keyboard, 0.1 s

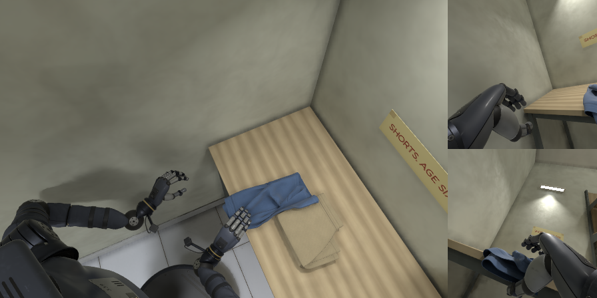R -43 1109 288, 55 33 77, 35 -93 15, 86, tips 15 -3 124, 21 98 125, 4 99 126, -12 98 122, -28 94 107. L -248 1066 405, 71 57 42, -20 73 -65, 36, tips 15 -21 124, 21 -72 126, 4 -72 125, -13 -73 122, -28 -75 109. Base. Camera 1916, -8 89 46, 100 9 0

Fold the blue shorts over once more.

R> r5 x10 thumb 0 2 0 index 0 -2 0 ring 0 -1 0 little 0 -5 1 L> x1
